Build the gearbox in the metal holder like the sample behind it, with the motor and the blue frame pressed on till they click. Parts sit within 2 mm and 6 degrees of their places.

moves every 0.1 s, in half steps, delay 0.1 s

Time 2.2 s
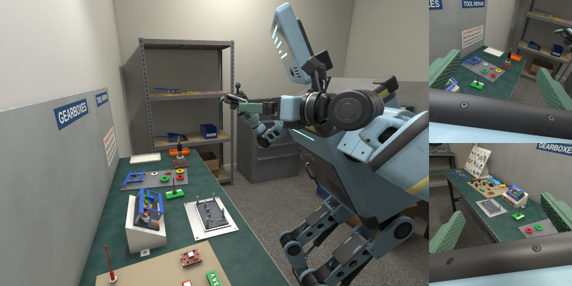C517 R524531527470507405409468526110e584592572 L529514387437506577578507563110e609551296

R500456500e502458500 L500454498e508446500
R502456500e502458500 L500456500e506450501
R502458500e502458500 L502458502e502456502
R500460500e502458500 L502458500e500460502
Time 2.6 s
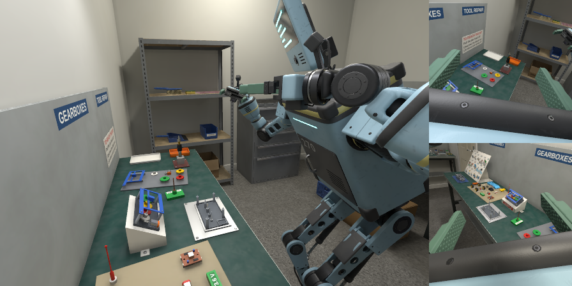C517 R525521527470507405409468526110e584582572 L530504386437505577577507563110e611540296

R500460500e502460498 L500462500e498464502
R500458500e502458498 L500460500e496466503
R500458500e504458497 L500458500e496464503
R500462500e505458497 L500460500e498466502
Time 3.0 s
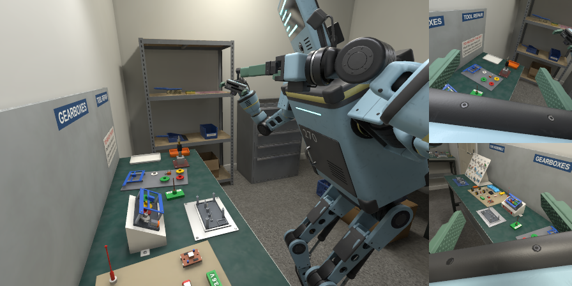C517 R525512527470507405409468526110e584573572 L530495386437505577578507563110e610533296

R498462500e507458496 L498462500e497468505
R498468500e511460494 L496470499e503466504
R498482500e513470493 L496482499e507472503
R496498501500500498500e509486496 L496498499500500498500
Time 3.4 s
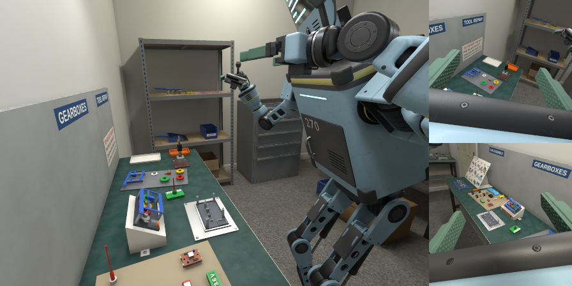C517 R524506527470507405409468526110e586564570 L529489386437505577578507563110e610526297

hold
hold
hold
hold
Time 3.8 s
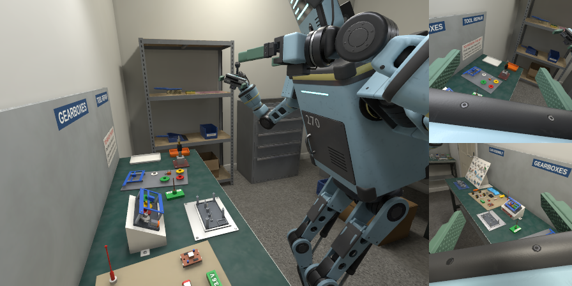C517 R524507527470507405409469526110e587564570 L528490386437506577578506563110e610526297

L500498500
B504503503
B511509510
B519517519
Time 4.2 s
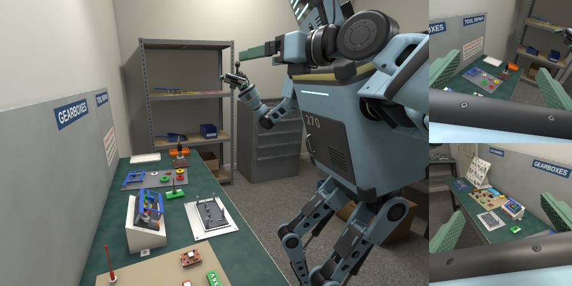C517 R522506525471507404408469525110e583564568 L528489384436506577577507564110e610526295

R494500491 B527524526
B533529531
B537533535
B538534536
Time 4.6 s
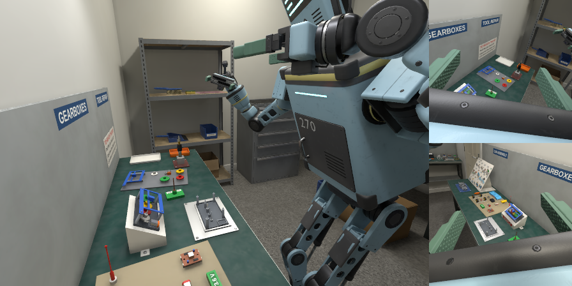C517 R502507501480507402406469517110e560564550 L521490361429506570571506570110e612526281

B537533536
B534530533
B529526528
B522519521
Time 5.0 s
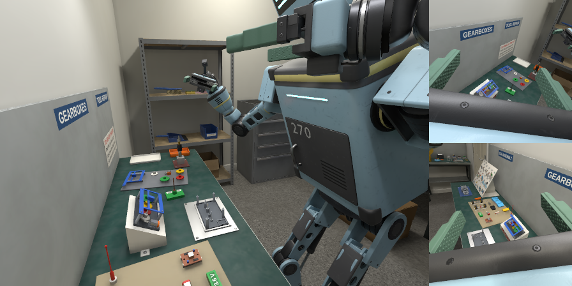C517 R483507472490507401405469507110e536564528 L516490335423506563563506577110e615526265

B514512514
hold
hold
hold
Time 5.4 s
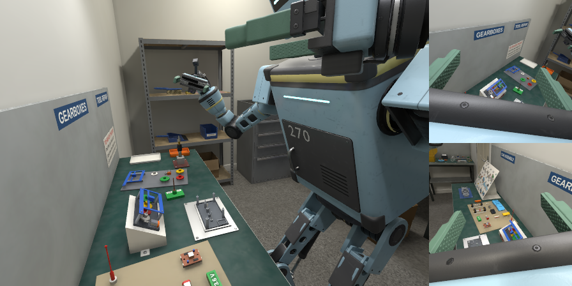C517 R480506466493507401405469505110e531564522 L516490330421506561561506579110e616526262

hold
hold
R498500498
hold
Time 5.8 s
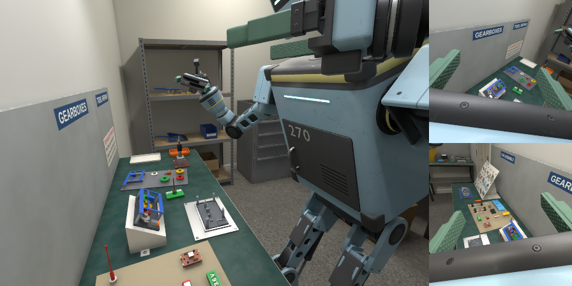C517 R479507466493507401405469505110e531564523 L516490330421506561561506579110e616526262

hold
hold
hold
E498502
E484519
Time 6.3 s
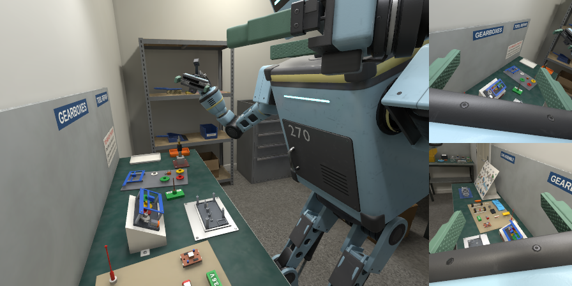C517 R479506466493507401405469505110e531564522 L516490330421506561561506579110e616526262

E461547
E437575
E426588
E432580
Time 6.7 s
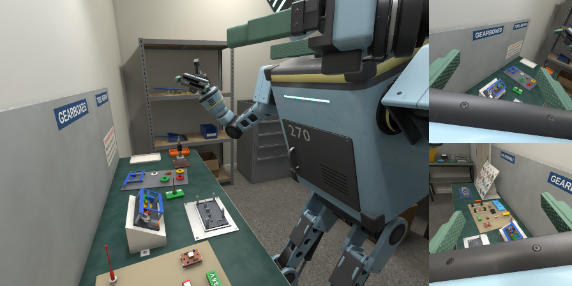C517 R479506466493507401405469505110e531564522 L516490330421506561561506579110e616526262

E455554
hold
hold
hold
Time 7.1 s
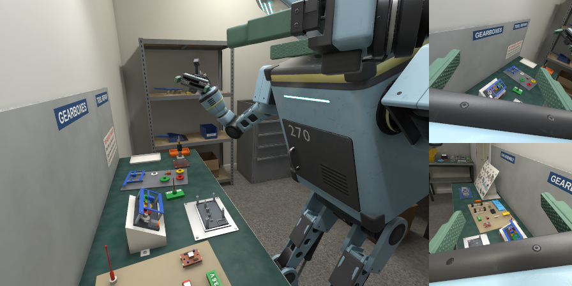C517 R479506466493507401405469505110e531564522 L516490330421506561561506579110e616526262

hold
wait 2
R491520505510500498494
R481544511522498496483
R468570516537498495500
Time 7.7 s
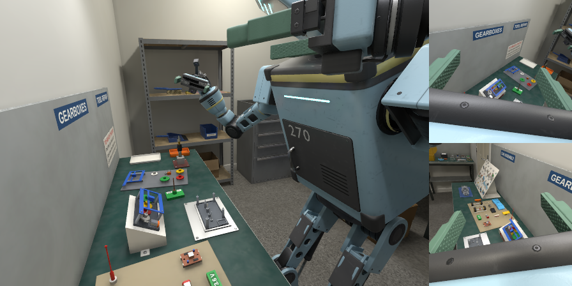C517 R478509467493512401405469503098e531562524 L516490330421506561561506579110e616526262

R459588521547498494488
R456596526550498492500
R455598529553498494488
R453600530555498493500
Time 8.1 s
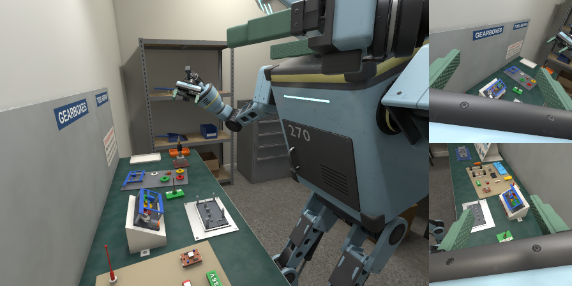C517 R468531473497550413403476490069e530551530 L516490330421506561561506579110e616526262

R454598532553500494488
R455598533553500494500
R455596535553498494487e468464494
R455596535555498493500e458488479
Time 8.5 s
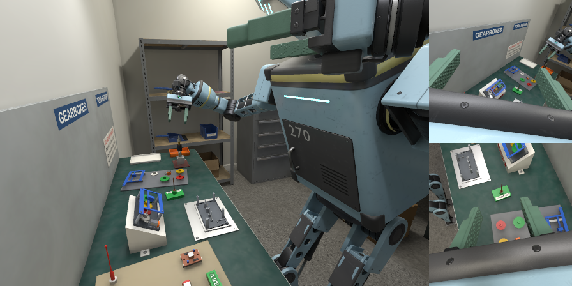C517 R459550479501576436403486482050e525541532 L516490330421506561561506579110e616526262

R455596533555498493489e452502468
R457594533551498494500e457500469
R460590531549500495492e461504467
R466590529545500496500
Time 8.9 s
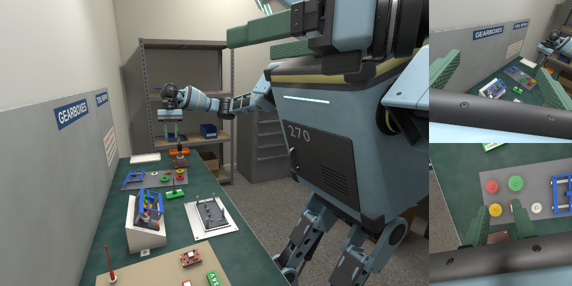C517 R449570487506595470402499478026e515541525 L516490330421506561561506579110e616526262

R470590524539498496495
R475584520531498497500
R482582515525498497500
R491572510516500498500
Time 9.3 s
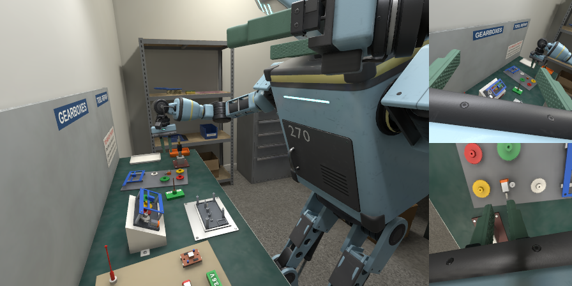C517 R443589492510599496403509479020e510546518 L516490330421506561561506579110e615526262

R498558505508500499500
R503536503
R502520499
hold
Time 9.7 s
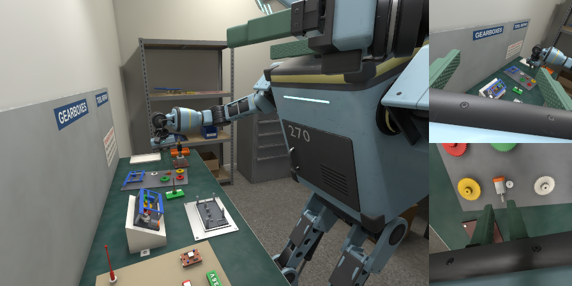C517 R443600493511599502403511479020e510548517 L516490330421506561561506579110e615526262

hold
R500500500
hold
R501502502
R499512504500502500500
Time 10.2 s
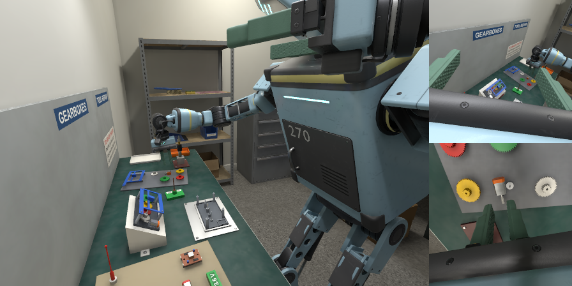C517 R443601494510599502403511479020e510549517 L516490330421506561561506579110e615526262

R497526510500504500500
R498532507
R501530504
R503526501
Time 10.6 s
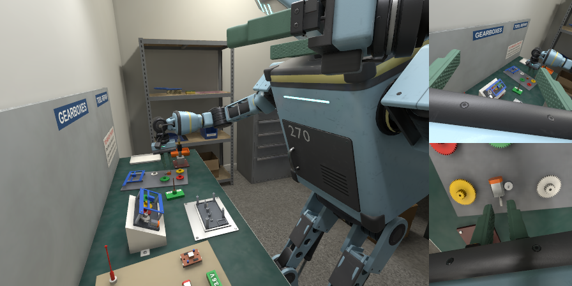C517 R443607495511599502402511481020e511550516 L516490330421506561561506579110e615526262

R503524501
R503518501
R501510502
R500504500
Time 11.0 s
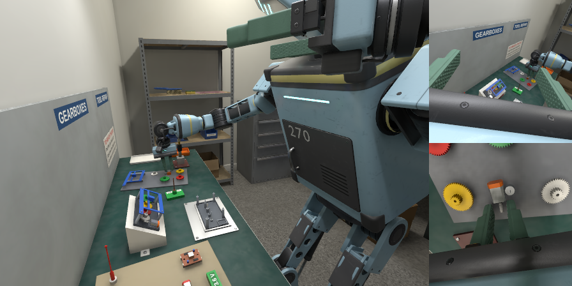C517 R443610495511599502402511481020e511552516 L516490330421506561561506579110e615526262

hold
R500500500500500500480
R500500500
hold
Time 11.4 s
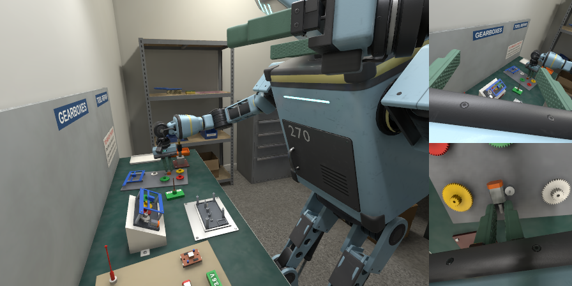C517 R443611495511599502402511481004e511552516 L516490330421506561561506579110e615526262

hold
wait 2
R500480500
R503458497
R510438481501492502500
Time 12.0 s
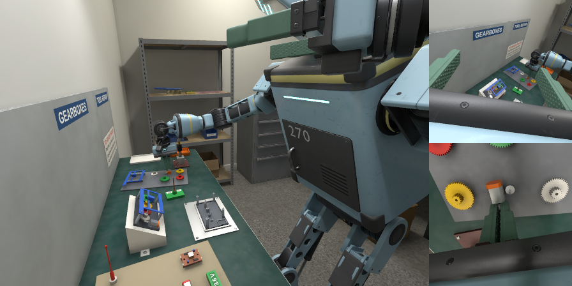C517 R443605494510599502403510480003e511550517 L516490330421506561561506579110e615526262

R519430463498484501500
R532440442498474501500
R543458425498464501500
R550476416498460501500e502510493
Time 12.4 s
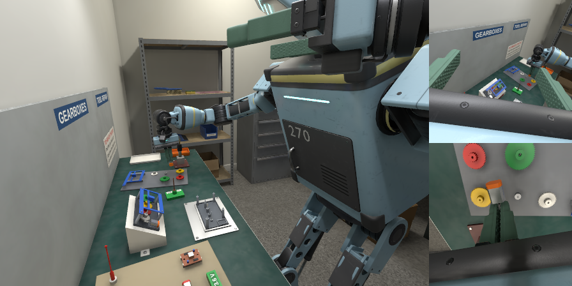C517 R450594483508600503408509462003e512547519 L516490330421506561561506579110e615526262

R549486412498460501500e498514488
R550496410498458501500e490502489
R551500411498458501500e486502484
R551498411498458501500e482502479
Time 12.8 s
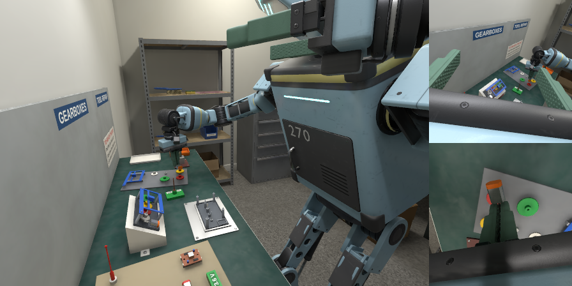C517 R460592464505600505424507435003e510549516 L516490330421506561561506579110e616526262

R551500411498458501500e477502472
R551500411500458500500e471500466
R551500411500458500500e468500458
R551500411500458500500e466498453
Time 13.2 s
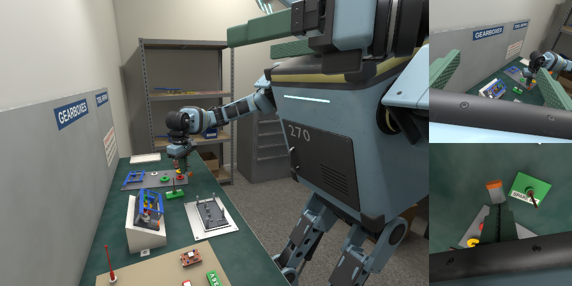C517 R471592444503600507448507415003e504549509 L516490330421506561561506579110e616526262

R551498411500458500500e464494447
R549500412500458500500e460490442
R551502411500458500500e460484436
R552500413500460500500e463486428
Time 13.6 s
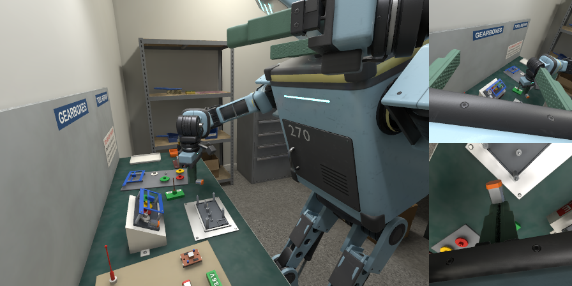C517 R482592425500600508478508403003e496547496 L516490330421506561561506579110e616526262

R550498414502460499500e465484421
R550502416502460499500e468486416
R547500417502460499500e476494415
R545504420502462499500e481490413
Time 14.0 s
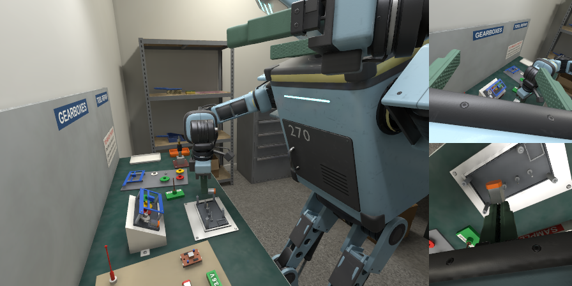C517 R493592406497600510508510401003e489544478 L516490330421506561561506579110e616526262

R542506427502466499500e485482418
R532512446502474499500e493490439
R521518463499482498500
R510518481500490500500
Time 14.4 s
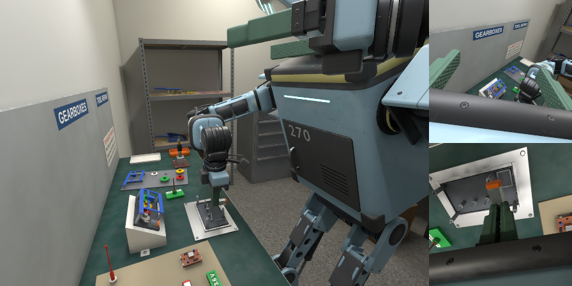C517 R500595394496599510529511405003e487543464 L516490330421506561561506579110e616526262

R503514497500498500500
R500506500
hold
hold
R492514503501502502500
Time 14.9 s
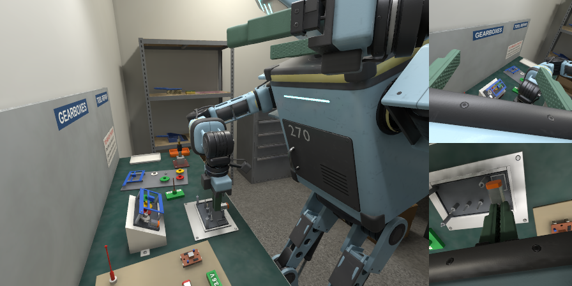C517 R500597393496599510530511405003e488544463 L516490330421506561561506579110e616526262

R487530505503504503500
R491542503
R498544501
R500540500
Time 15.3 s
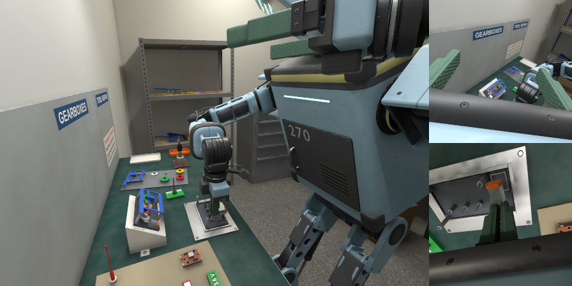C517 R498605394495599512528513405003e489547463 L516490330421506561561506579110e616526262

R500534500
R500522500
R500512500
hold
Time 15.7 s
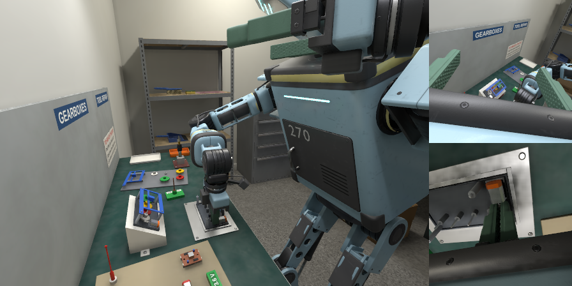C517 R498610394494599512528513405003e490549463 L516490330421506561561506579110e616526262

hold
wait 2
R500502500500500500510
R500502500500500500508
hold
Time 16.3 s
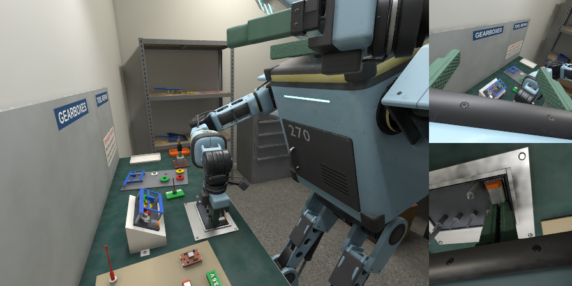C517 R498610394494599512528513405011e490549463 L516490330421506561561506579110e616526262

hold
R500492500
R500476500
R505472502495500498500
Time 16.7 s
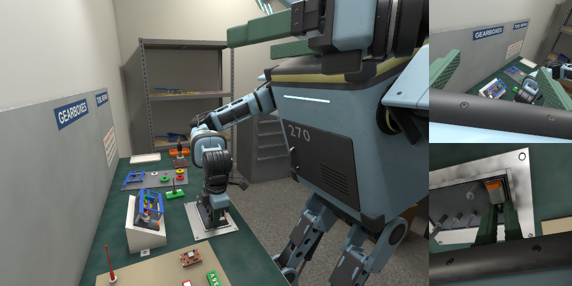C517 R499609394495599512528513405011e489548463 L516490330421506561561506579110e616526262

R517486505490500495500
R526498508487500494489
R529504509485500493500
R522506507487500494500
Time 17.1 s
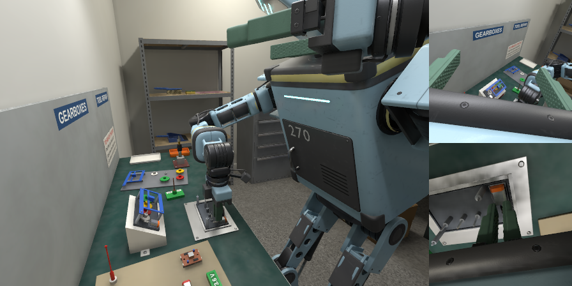C517 R503606395498600504528504404000e490549469 L516490330421506561561506579110e616526262

R511508502
hold
hold
hold
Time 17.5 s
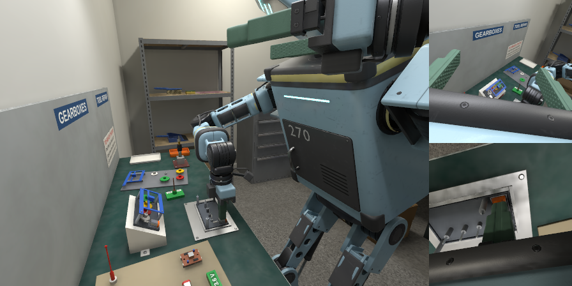C517 R505608395500600500528500404000e491550471 L516490330421506561561506579110e616526262

hold
R500504500
R500510500
R500514500
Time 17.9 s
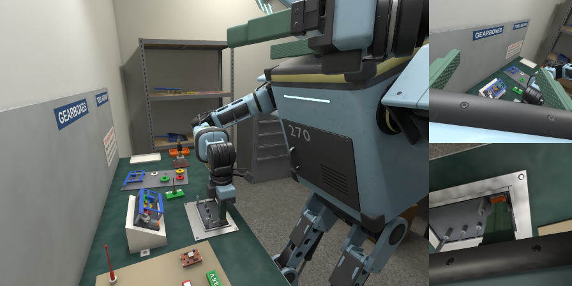C517 R505608395500600500528500404000e491550471 L516490330421506561561506579110e616526262

R500520500
R500526500
R500530500
R501532502
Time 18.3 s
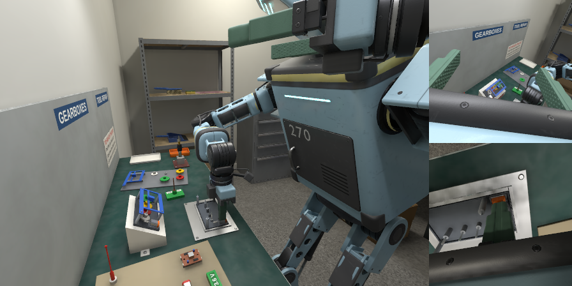C517 R505608395499600500528500404000e491550471 L516490330421506561561506579110e616526262

hold
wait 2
R500510500
R501484502499502498500
R497444503500506500500
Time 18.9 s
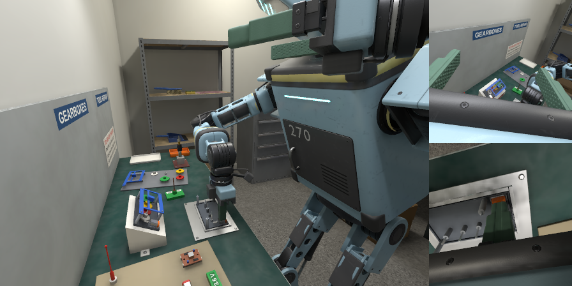C517 R505608395500600501528501404000e490550471 L516490330421506561561506579110e616526262

R489414510501514502500
R474422533499536503500
R455446557499560504510
R446470568500574506507
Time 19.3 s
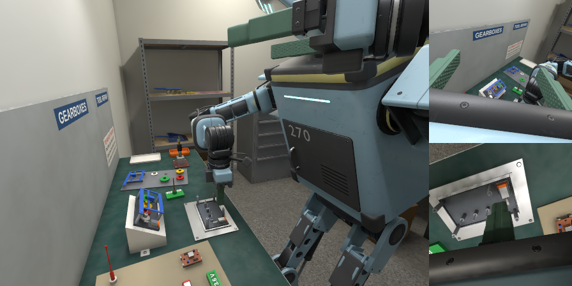C517 R499591402497600500502500400003e489543478 L516490330421506561561506579110e616526262

R445486571499578509505
R447496570498576507500
R444498569496576508500
R444500569495578508500
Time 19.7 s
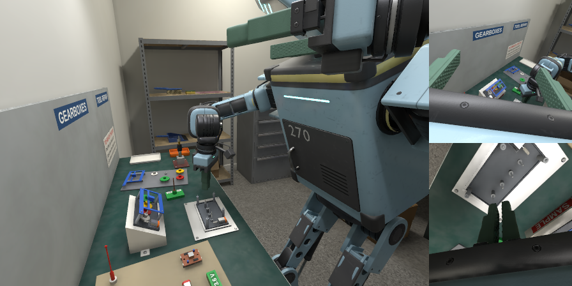C517 R489589416492600501452497412007e493541494 L516490330421506561561506579110e616526262

R445502571495578508503
R445502571493576509500
R444500569493576509500
R444500569490576508500
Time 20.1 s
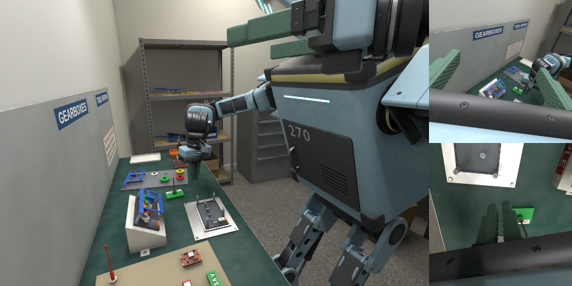C517 R475589433486599502409487460009e499539508 L516490330421506561561506579110e616526262

R446500568488576509504
R445502571489576510500
R445500571489576510500
R446500568486574509500e529484538
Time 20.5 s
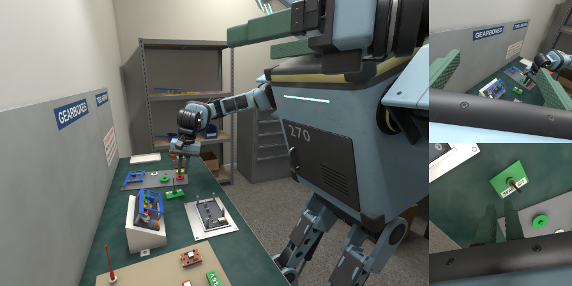C517 R465589447480598502403480510013e506537518 L516490330421506561561506579110e616526262

R444500569484574510504e527482535
R445500571483574511500e525486529
R447500570483574511500e524490525
R445500571482574509500e521490522
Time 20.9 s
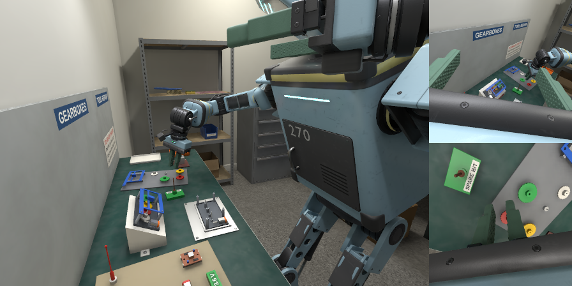C517 R451589464474596503431479569017e512534524 L516490330421506561561506579110e616526262

R444502569480574509503
R444506569478574510500
R442510570479572512500
R441520566481566511500
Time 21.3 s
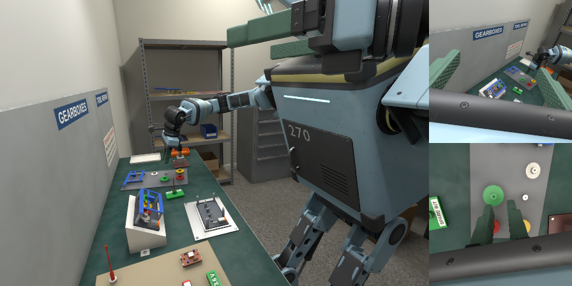C517 R439590480468595504480490597020e515533527 L516490330421506561561506579110e616526262

R444532556482556509500
R456542537487538505500
R470544522492520503500
R484534508499508503500
